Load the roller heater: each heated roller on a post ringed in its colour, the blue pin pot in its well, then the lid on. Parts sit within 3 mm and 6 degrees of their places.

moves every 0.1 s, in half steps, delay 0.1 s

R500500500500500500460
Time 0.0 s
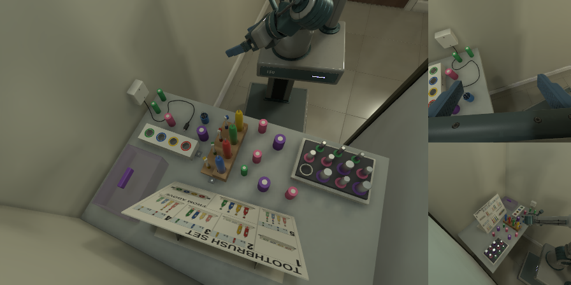C564 R505619393435564540558509581110e561546447

R501504496498498499460
R505510488497492495460
R512518476495484488500
R519526466492476482500
R521530460491470479465
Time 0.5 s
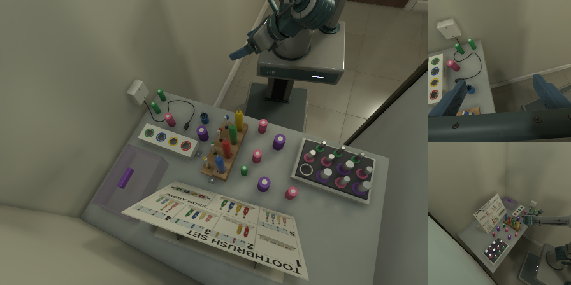C564 R506621389436569534553508585084e561546447

R523532459491468479500
R523530459494466479500
R521530460496464480500
R521530463496464480500
R521528463497464482500
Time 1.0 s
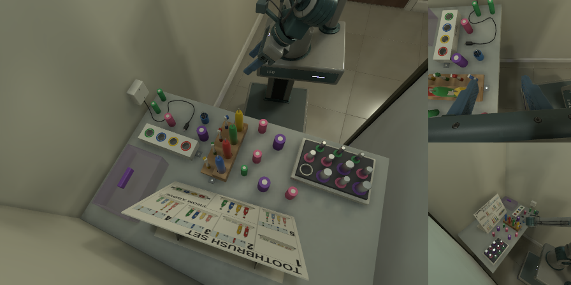C564 R512630379443581512526505596064e560546450

R521526463499464483500
R520526465502462486500
R520526465503462487500
R522526466503462487500
R520526465504462490500
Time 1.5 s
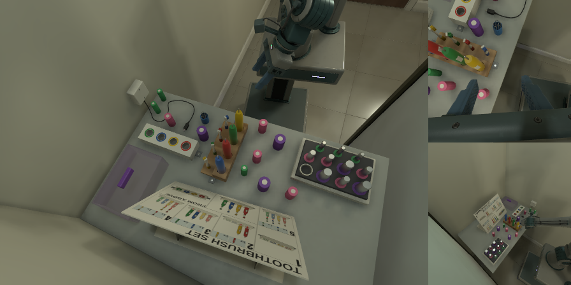C564 R517636370453588496494502600064e560546449

R520526467502460491500
R520526467502460494500
R520524467503460497500
R519524466503460497500
R519524466501460498500
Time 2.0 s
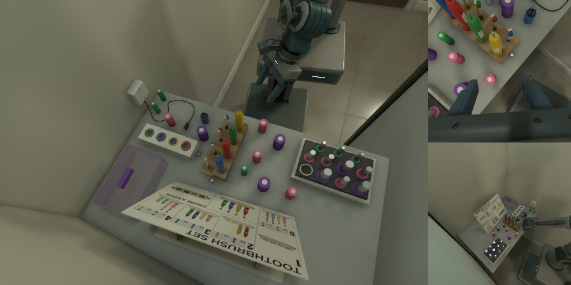C564 R522643361462591483460500592064e560546445

R519526466500460500500
R519524466499460502500
R519526466497460503500
R519526466496460505500
R519528466495460506500
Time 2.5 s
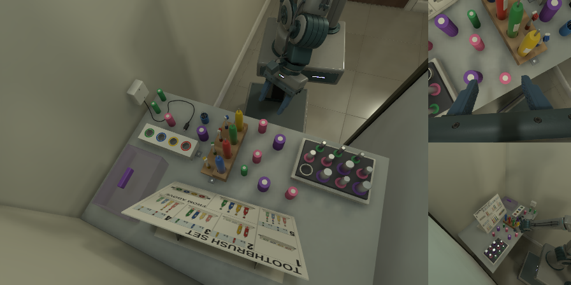C564 R527650352469590471430499572064e561546439

R520528465492462506500
R520530465490462505500
R520530467488462505500
R517534468486464507500
R519536469483464507500
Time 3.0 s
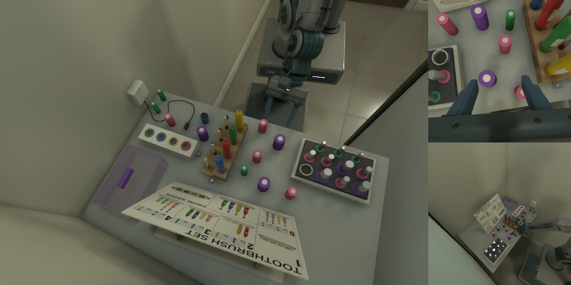C564 R532657343477586454410499544064e562547432

R517540468481466507500
R515542473478468504500
R514540481482472503500
R506530490486480501500
R504518495490488499500
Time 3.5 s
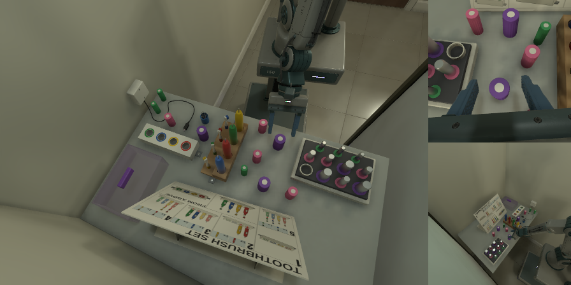C564 R536668336488576437402500518064e564550420

R501506498494496500500
hold
R499500502
hold
R500508497
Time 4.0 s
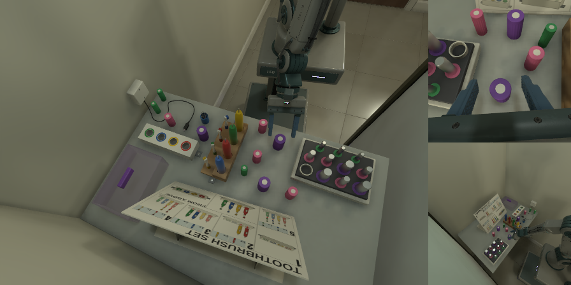C564 R536669336490574434401500515064e564551416

R500516494
R499534492
R499550492
R500552494
R500540497
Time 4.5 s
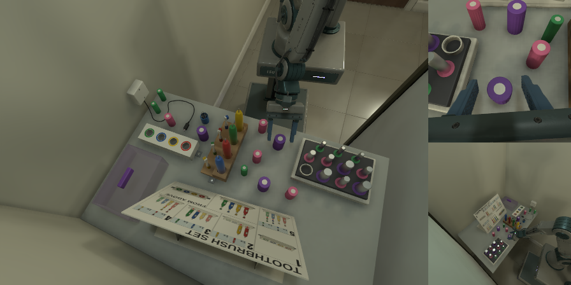C564 R536677334490574434401500515064e565555408

R500522500
R502510501
hold
hold
R497500500500500500463
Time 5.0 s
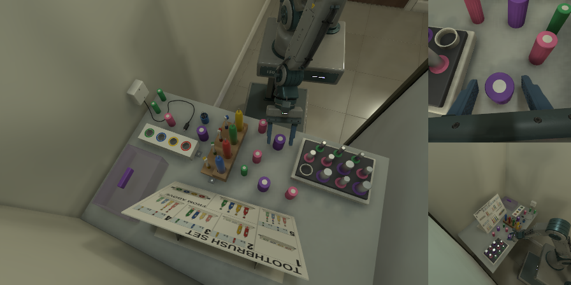C564 R537681334490574434401500515064e567559401

R498500499
hold
hold
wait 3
R500490500
R500474500
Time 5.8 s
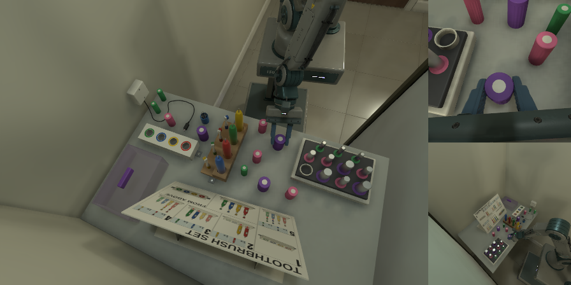C564 R536681334490574434401500515037e567559401

R505446497500496500500
R515420492500492500500
R531408479500488500500
R548414462501486498500
R566434448501484498500
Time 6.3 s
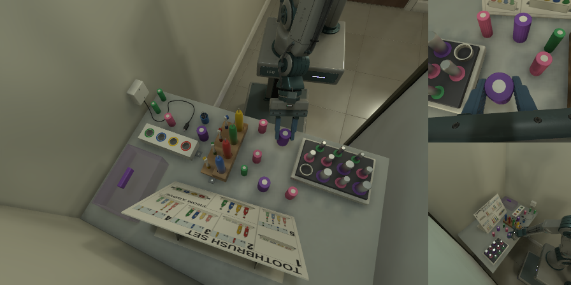C564 R540666332493574433400500510037e564551417

R576452439500482500500
R585470436500480500500
R589482431498480499500
R589494431500482497500e471518454
R590500432500482497500e455524445
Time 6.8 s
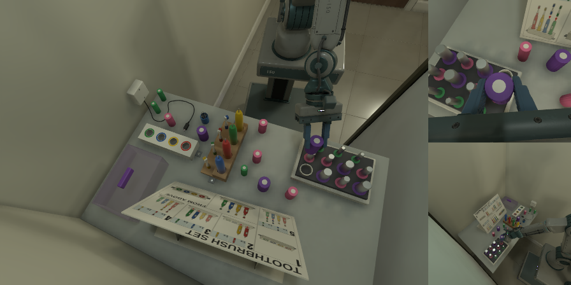C564 R559655317503574433400500494037e560551419

R587500433498482499500
R590502432498480499500
R593502432500482500500e472540431
R584502433500486500500e487542433
R573502446498488499500
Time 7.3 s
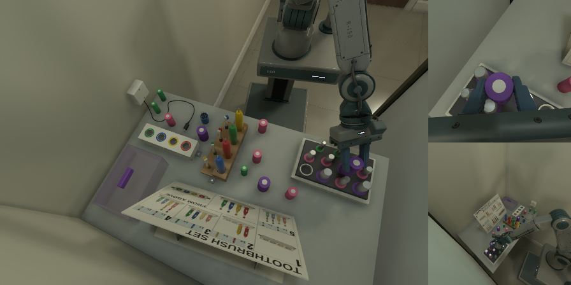C564 R582656299514574435402500479037e550559403

R552502461498492499500
R528500480
hold
hold
hold
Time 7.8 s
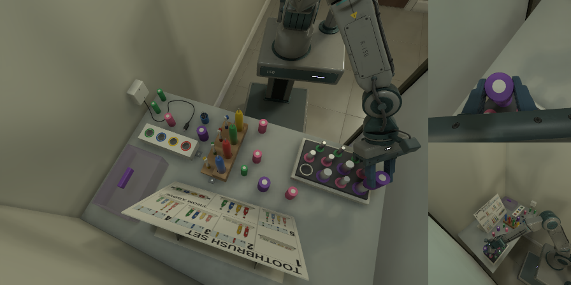C564 R593656290518574436404500473037e550565393

R498502499
R499510502
R499518502
R499522502
R500526500
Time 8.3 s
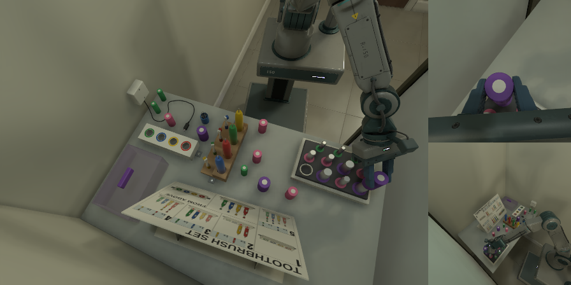C564 R593658290518574435404500473037e551565393

R499532502
R499538502
R502538501e540506487
R500538503502500501500e504514480
R499536502e468522475
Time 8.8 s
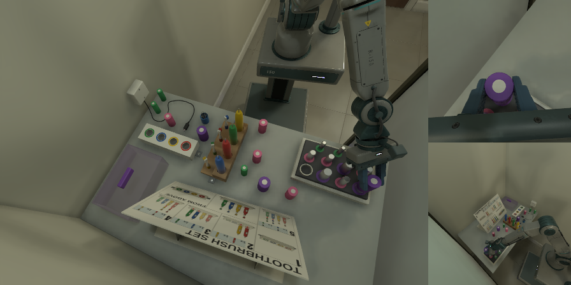C564 R593666290518574435404500473037e560566391

R499528502e463520479
R500516503e475514489
R500506503e490506496
Re498502499
hold
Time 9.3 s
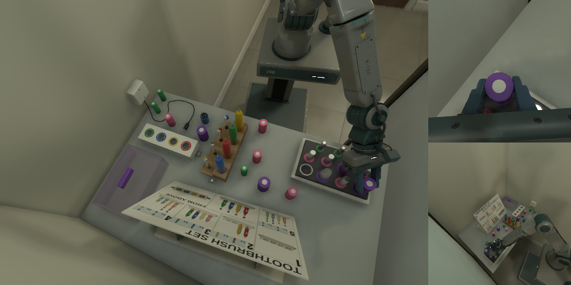C564 R593672290518574435404500473037e554570386

hold
R500502503500500500510
R500502503500500500507
hold
R500500500
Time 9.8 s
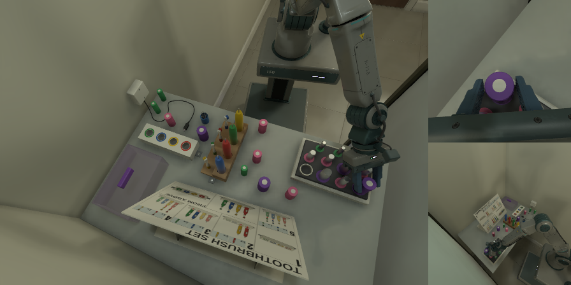C564 R593672290518574435404500473044e553570386

R500496500
R500482500
R498464499
R497452500500502500500e532470533
R495450503500504500500e485480527
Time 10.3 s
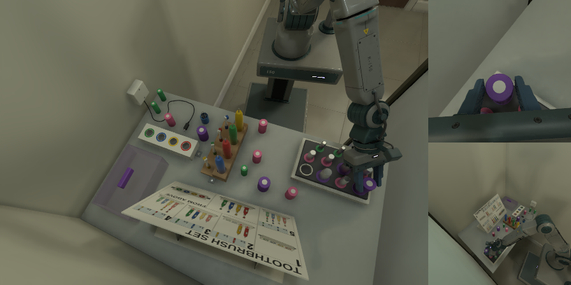C564 R593669290518574435404500473044e558567389

R487456509501506498500e459486523
R465464528501514498500e486474541
R441476552502524501500e521458561
R420490568502534501500e542456568
R412502574502538501512
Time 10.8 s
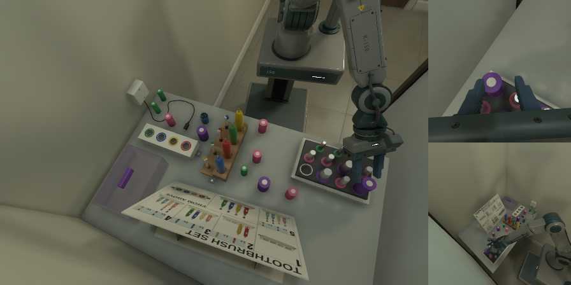C564 R586659296511575434401500483044e557560399

R413512573503540500500
R416512570503542500500
R417512568503542500500
R423510568502542501500
R424510567502542501500
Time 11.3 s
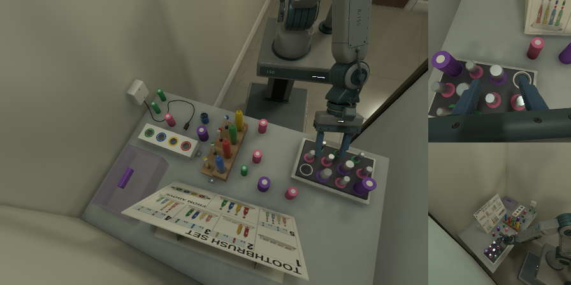C564 R565660314489575435402501518056e560553412

R424510567503542500500
R421512567503542500500
R420510568502542501500
R420510571502542501500
R417510574503540500500
